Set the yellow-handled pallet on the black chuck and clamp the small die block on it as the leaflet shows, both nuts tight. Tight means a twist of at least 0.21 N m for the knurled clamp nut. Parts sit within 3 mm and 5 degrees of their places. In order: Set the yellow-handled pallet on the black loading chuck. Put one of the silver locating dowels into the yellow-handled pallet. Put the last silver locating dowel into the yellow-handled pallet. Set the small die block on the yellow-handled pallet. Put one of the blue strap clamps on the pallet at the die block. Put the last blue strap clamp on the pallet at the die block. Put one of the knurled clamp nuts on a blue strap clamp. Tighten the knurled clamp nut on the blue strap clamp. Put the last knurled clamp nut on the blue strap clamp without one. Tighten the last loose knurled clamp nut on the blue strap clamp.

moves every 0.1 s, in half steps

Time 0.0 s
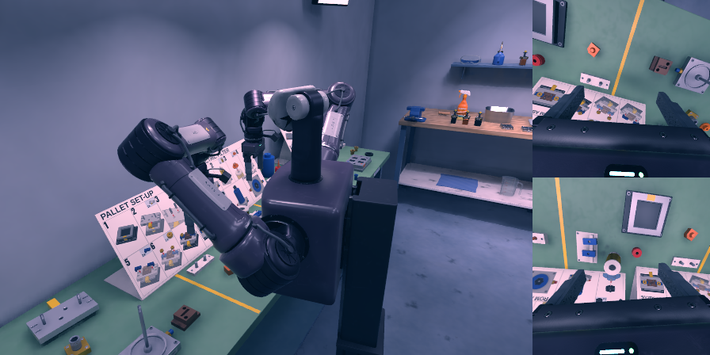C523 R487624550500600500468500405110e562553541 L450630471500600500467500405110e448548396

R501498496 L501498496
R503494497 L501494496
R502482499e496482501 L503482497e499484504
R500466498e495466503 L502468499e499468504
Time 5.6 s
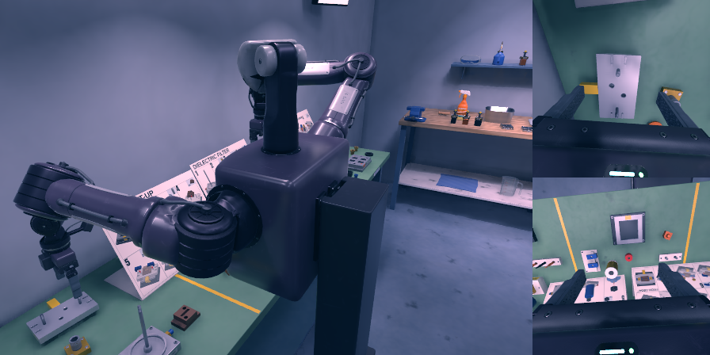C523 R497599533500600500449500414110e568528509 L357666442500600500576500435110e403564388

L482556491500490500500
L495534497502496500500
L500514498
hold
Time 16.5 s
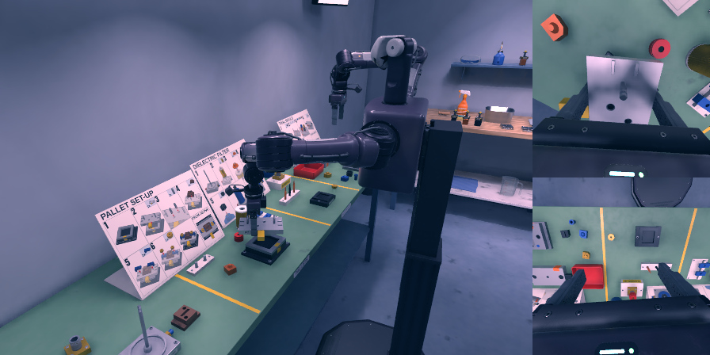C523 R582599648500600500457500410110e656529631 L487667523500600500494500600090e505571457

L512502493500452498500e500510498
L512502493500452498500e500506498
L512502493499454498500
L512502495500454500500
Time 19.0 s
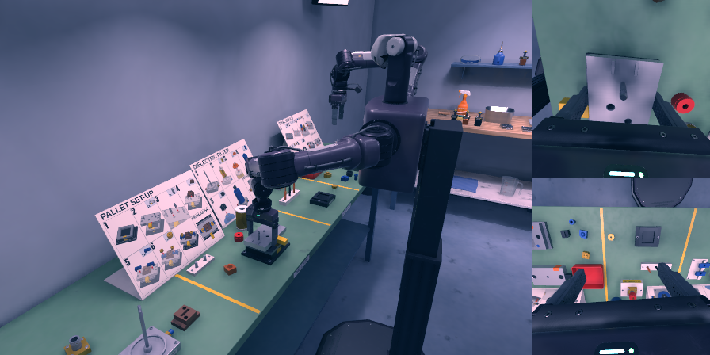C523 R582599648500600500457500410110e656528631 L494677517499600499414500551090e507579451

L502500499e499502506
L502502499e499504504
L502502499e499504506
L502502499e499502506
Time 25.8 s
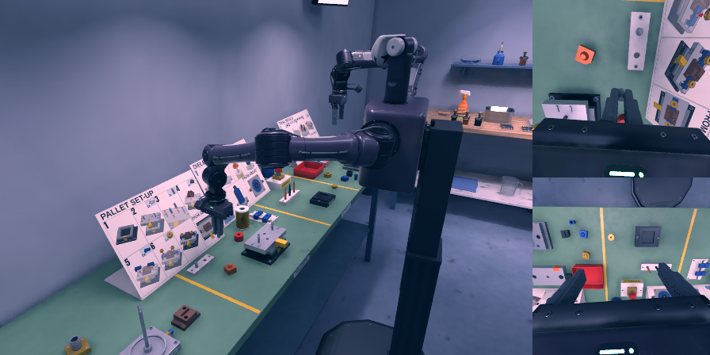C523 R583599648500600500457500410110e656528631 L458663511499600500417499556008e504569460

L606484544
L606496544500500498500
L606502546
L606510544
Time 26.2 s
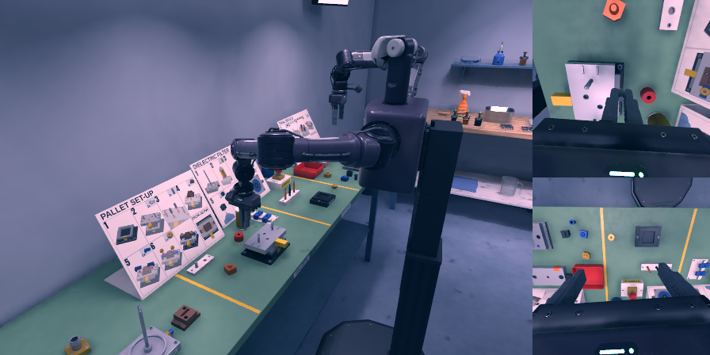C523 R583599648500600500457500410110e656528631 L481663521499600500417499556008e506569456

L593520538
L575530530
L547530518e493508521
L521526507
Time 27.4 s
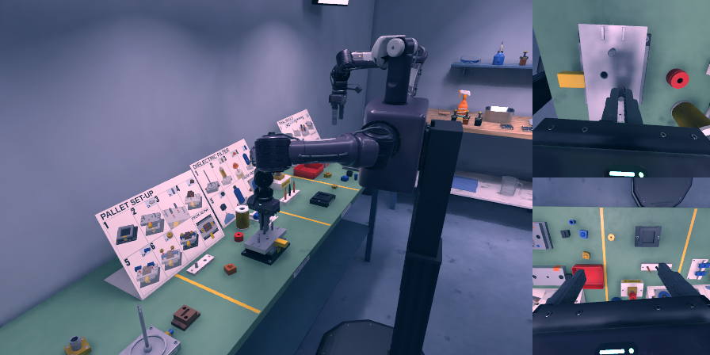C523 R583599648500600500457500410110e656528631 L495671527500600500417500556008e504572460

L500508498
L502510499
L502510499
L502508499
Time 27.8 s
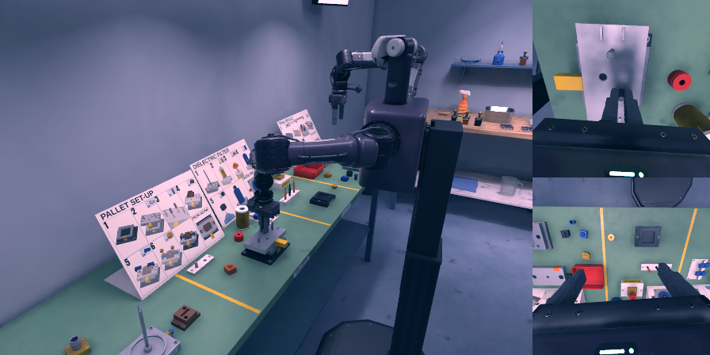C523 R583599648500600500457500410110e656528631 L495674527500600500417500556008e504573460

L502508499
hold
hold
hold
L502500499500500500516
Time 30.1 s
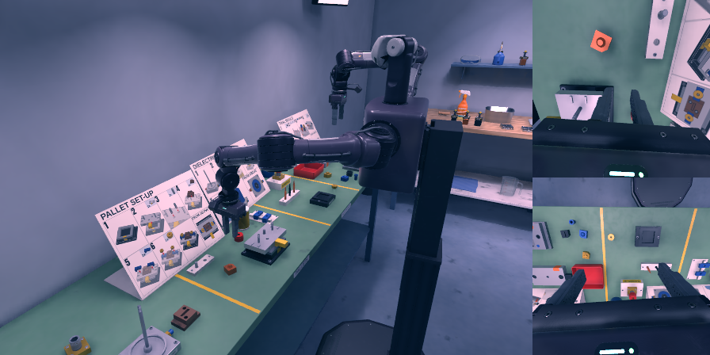C523 R582599648500600500457500410110e656528631 L463666509500600500417500556027e506570454

L405504445
L405512445
L410518448
L424528458
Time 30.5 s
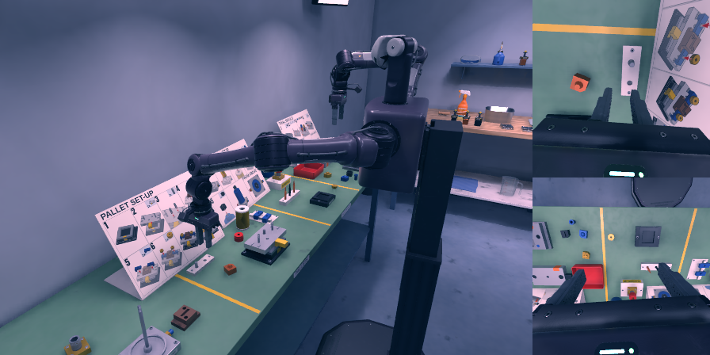C523 R582599648500600500457500410110e656528631 L444669499500600500417500556027e504572462

L444538469
L470536482
L490528491
L501514496
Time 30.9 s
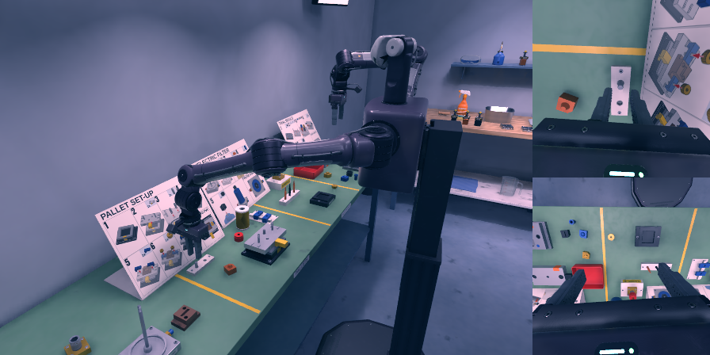C523 R582599648500600500457500410110e656528631 L436677494500600500417500556027e502579470

L502502499
L502498499500500500500
hold
L504500499
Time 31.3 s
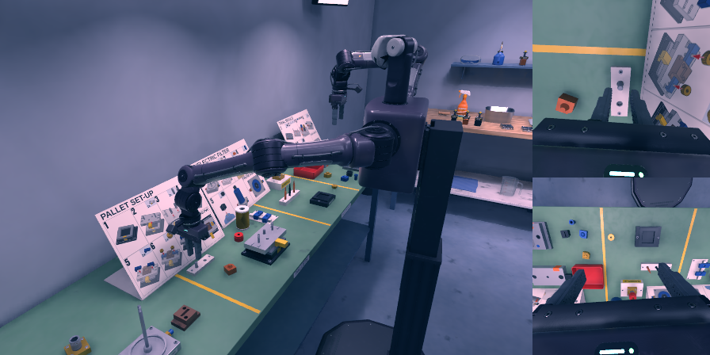C523 R583599648500600500457500410110e656528631 L436677494500600500417500556027e502579471

hold
L504500499
L504508499
L504518499
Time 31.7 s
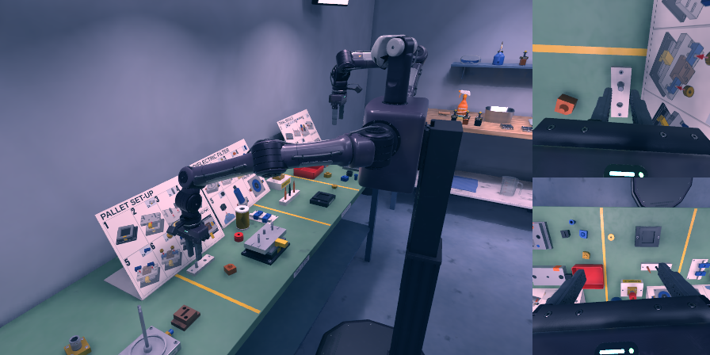C523 R583599648500600500457500410110e656528631 L436679494500600500417500556027e502580471

L504530501
L502536500
L504530499
L504520499
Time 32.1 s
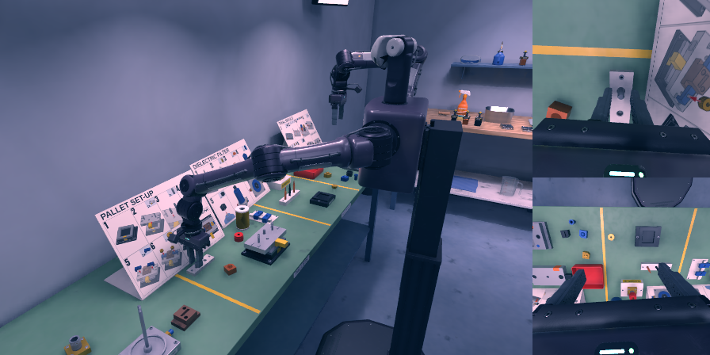C523 R582599648500600500457500410110e656528631 L436686494500600500417500556027e502584473

L502508499
hold
L504498499
L504500499500500500473
hold
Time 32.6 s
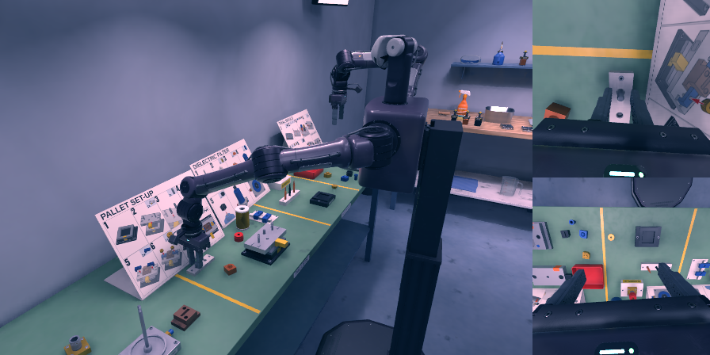C523 R583599648500600500457500410110e656528631 L436687494500600500417500556027e502585474

hold
hold
hold
hold
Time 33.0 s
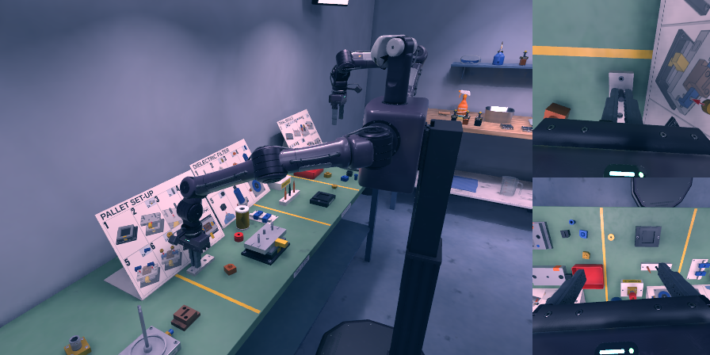C523 R582599648500600500457500410110e656528631 L436687494500600500417500556008e502585474

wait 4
L504496501
hold
hold
hold
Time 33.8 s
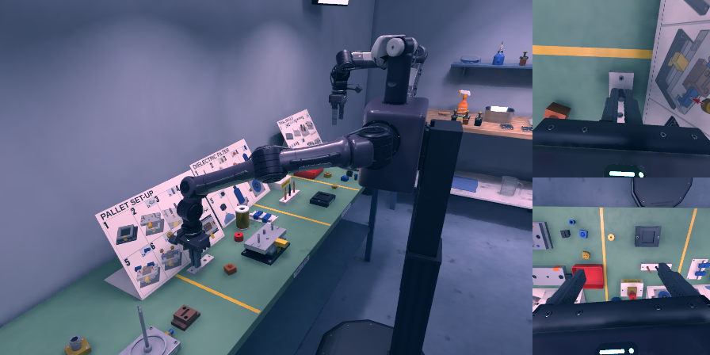C523 R582599648500600500457500410110e656528631 L436686495500600500417500556008e502585474

L504484499
L504464501
L507436504e500456485
L516416508
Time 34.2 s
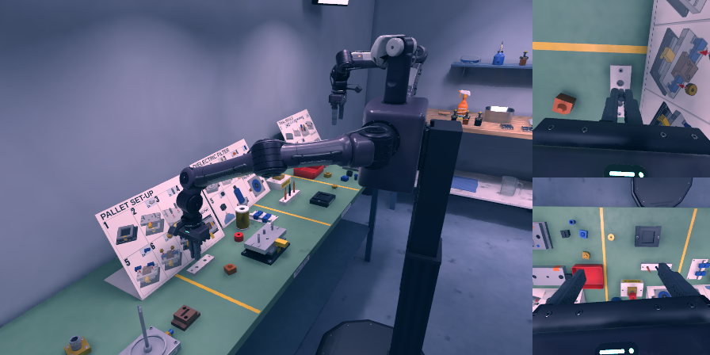C523 R582599648500600500457500410110e656528631 L437676496500600500417500556008e502579471

L531414523
L546428539
L562452557
L575476571
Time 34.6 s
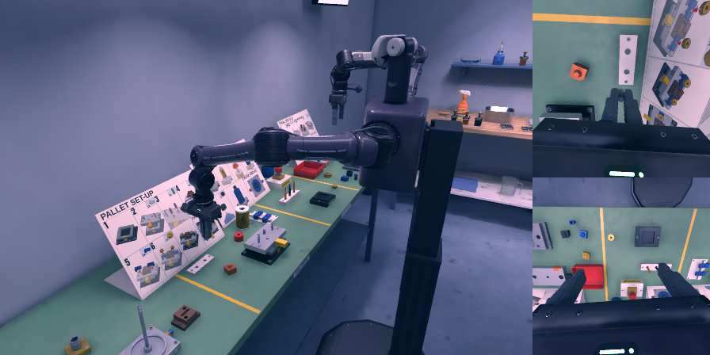C523 R583599648500600500457500410110e656528631 L448663506500600500417500556008e503570463

L589490570
L601496565e503496488
L610498547e507492481
L617500528
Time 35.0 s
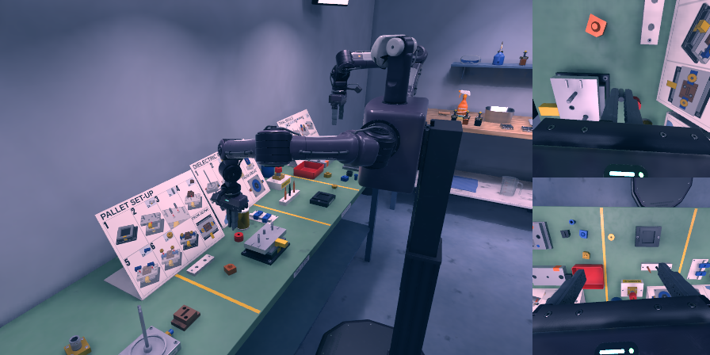C523 R583599648500600499457500410110e656528631 L470663519499600500417500556008e505568459

L622502509
L618504497
L601518493
L578532493
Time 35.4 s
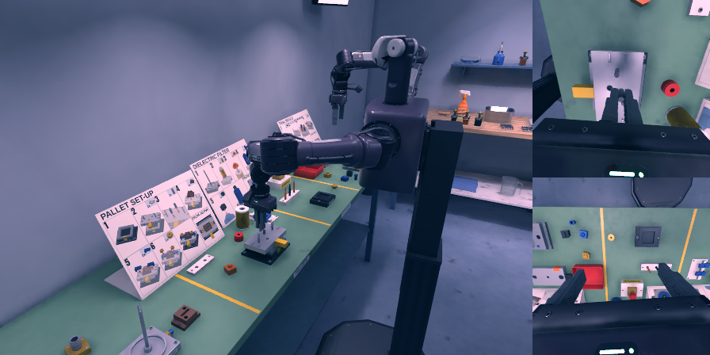C523 R583599648500600500457500410110e656529631 L494665518500600500417500556008e507570451

L547536495
L521530497
L506516500e497500505
L502504499
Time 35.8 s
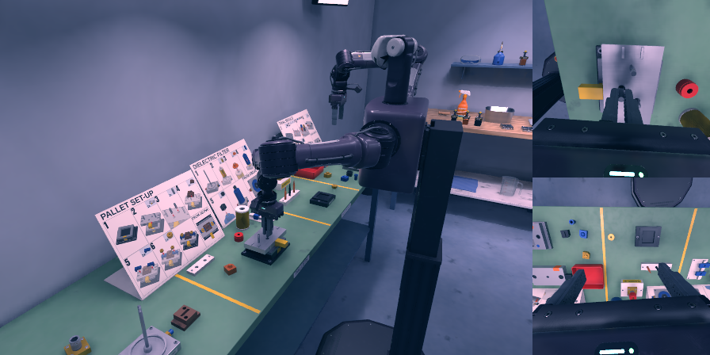C523 R582599648500600500457500410110e655528631 L498671518500600500417500556008e507573451

hold
hold
L502500499
L500504498
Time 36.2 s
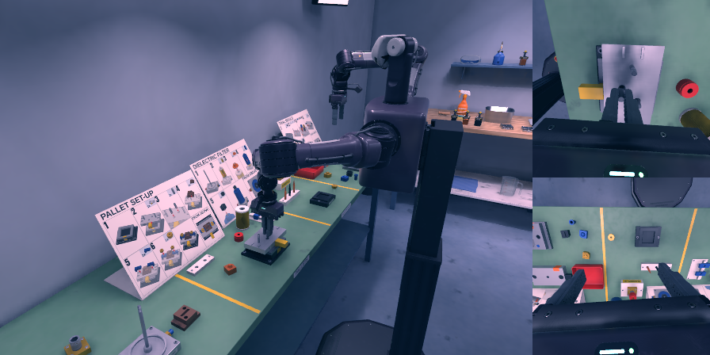C523 R583599648500600500457500410110e656528631 L499671518500600500417500556008e507572451

L500506498
L500508498
L502508499
L502508499
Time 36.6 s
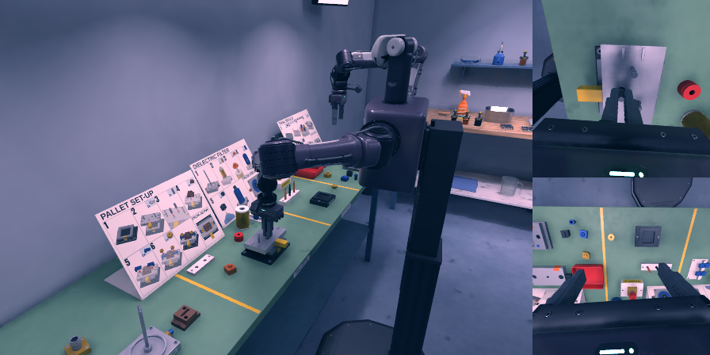C523 R582599648500600500457500410110e656528631 L498673518500600500417500556008e507573452

L502510499
L502512499502500500500
L502510499
hold
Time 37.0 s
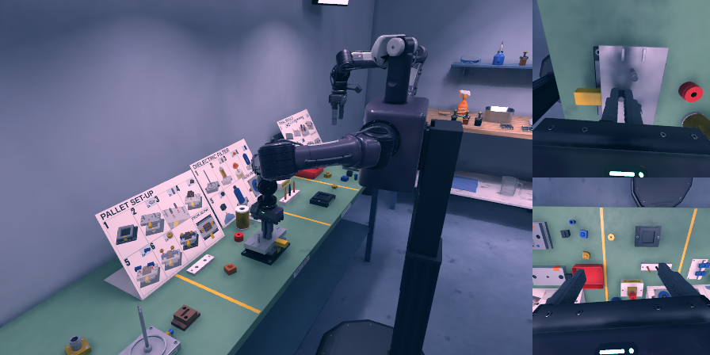C523 R583599648500600500457500410110e656528631 L498675518500600501417499556008e507574451

hold
L502500499500500500516
hold
hold
hold
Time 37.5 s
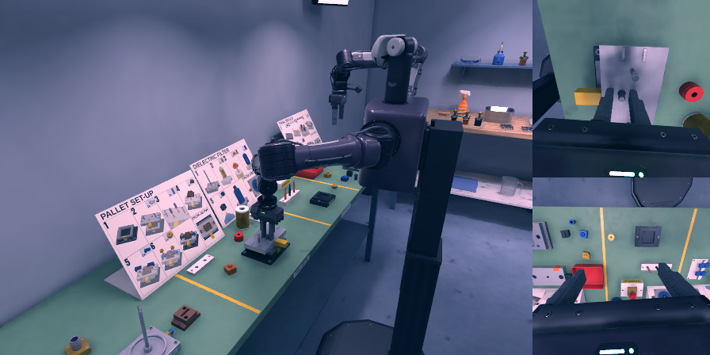C523 R583599648500600500457500410110e656528631 L499675518500600500417500556024e507574452

L502500499
hold
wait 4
L499498498
hold
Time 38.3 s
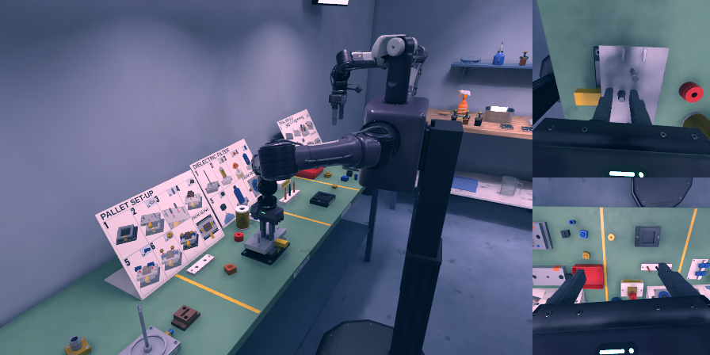C523 R583599648500600500457500410110e656528631 L498675518500600500417500556024e507574452

hold
hold
L502486500
L500472498
L498458491
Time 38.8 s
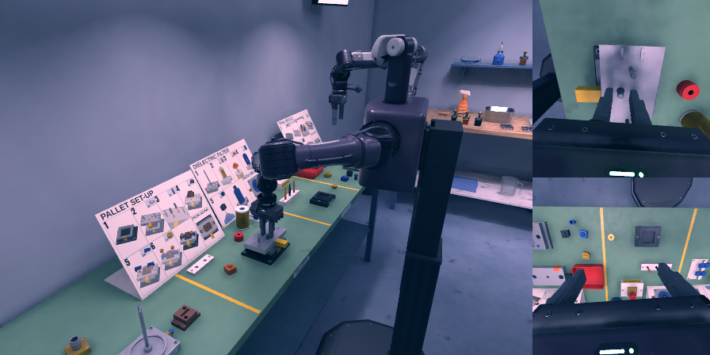C523 R582599648500600500457500410110e656528631 L498672518500600501417499556024e507573451

L490450481500500500540
L475456461500498500540
L458470440500498500540
L444484420500498500540e531492452
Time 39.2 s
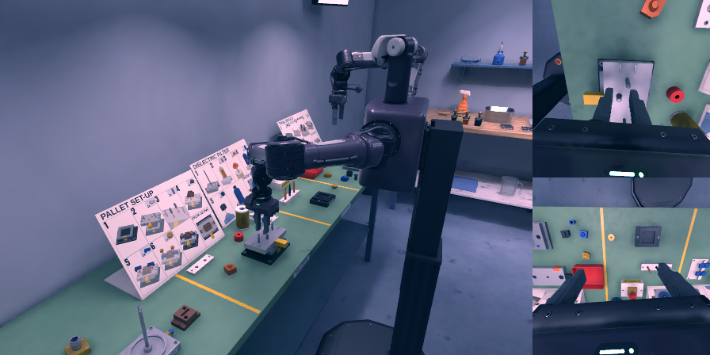C523 R583599648500600500457500410110e656528631 L492663510500600501417499555024e512571443

L435494407498498500540
L434498404498498500536
L434500403
L434500404
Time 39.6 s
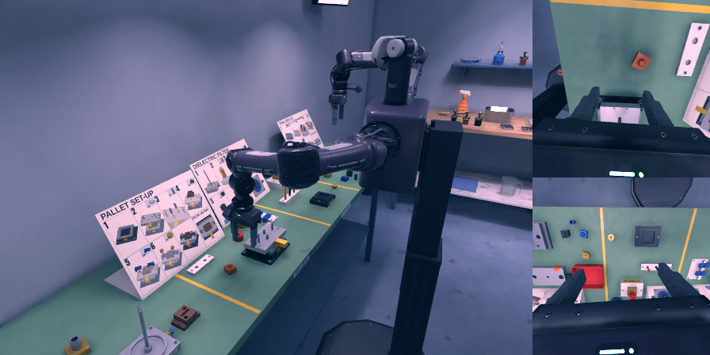C523 R582599648500600500457500410110e655529631 L477662490500600500416500554064e519571433

L434498404500498500500e512498486
L434498404
L431498406500498502500
L434500404
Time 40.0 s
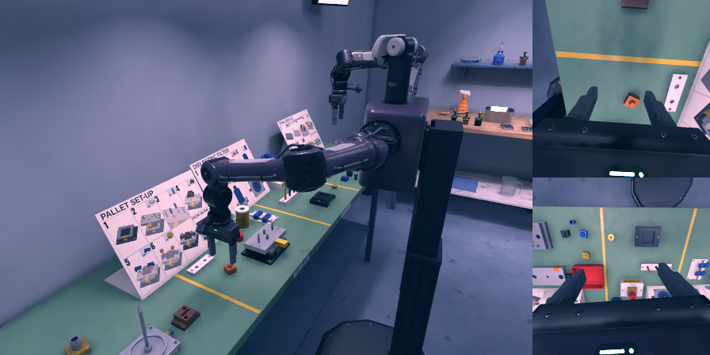C523 R582599648500600500457500410110e656528631 L462662468501600501415500553070e521571430

L435498407498498501500
L435500407
L436502411500498502500
L446514422e465506549
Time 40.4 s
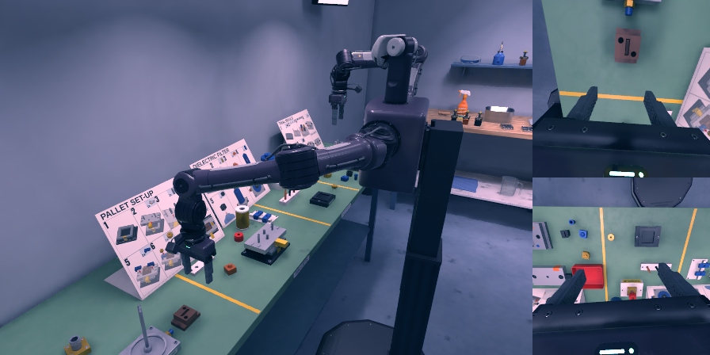C523 R582599647500600500457500410110e656528631 L447663447500600501415500552070e517572435

L456530437498498500500
L469548459
L485560478500500502500
L494552490
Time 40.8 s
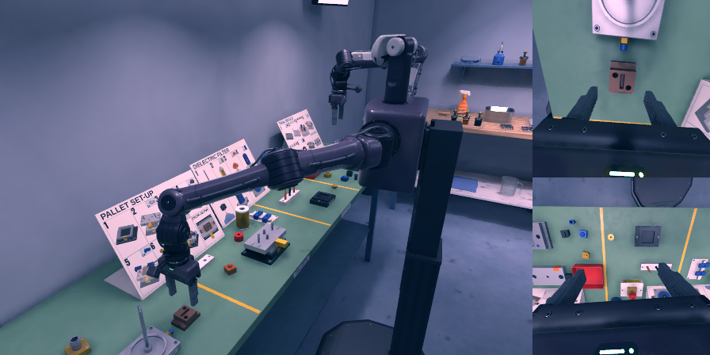C523 R582599648500600500457500410110e656528631 L439673437501600500414500551070e509579446

L500536498
L504516501
hold
hold
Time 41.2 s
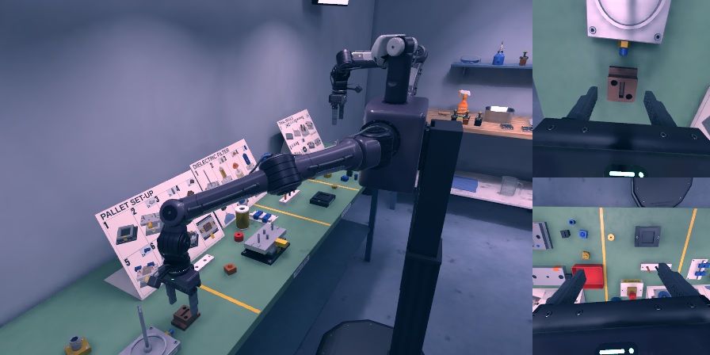C523 R582599647500600500457500410110e656528631 L439678437500600500414500551070e509582448

hold
hold
hold
L506498501
hold
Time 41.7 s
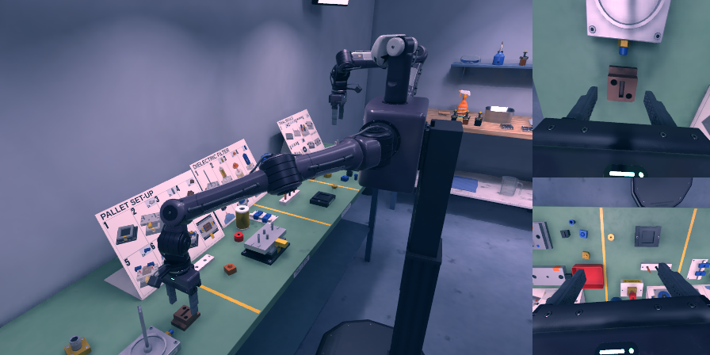C523 R582599647500600500457500410110e656528631 L439678437500600500414500551070e509582448

hold
hold
L503508503
L505522505
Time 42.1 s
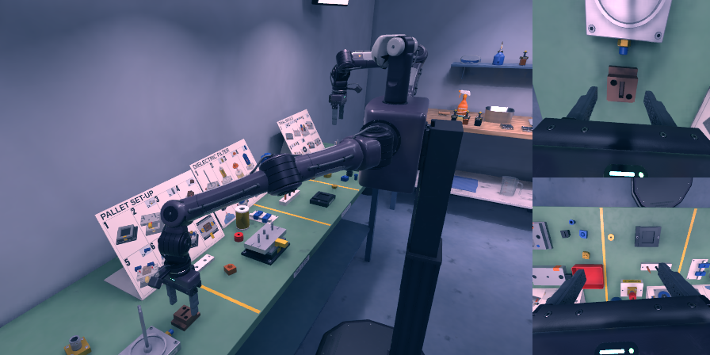C523 R582599647500600500457500410110e656528631 L439680437500600500414500551070e509582448

L505534505500498500500
L503538505
L503534503
L504524501
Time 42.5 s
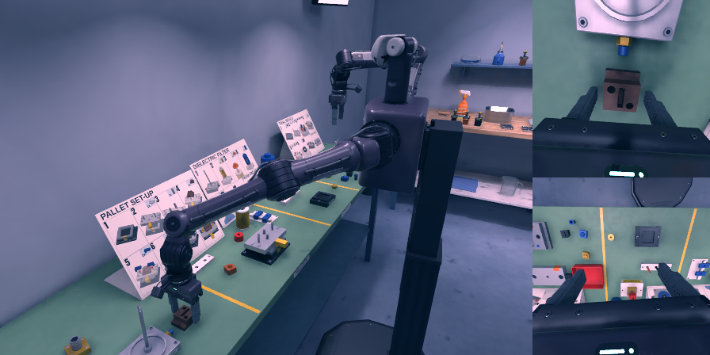C523 R582599648500600500457500410110e656528631 L439688438500600500414500551070e508588452

L504510499
hold
hold
L504498501500500502466
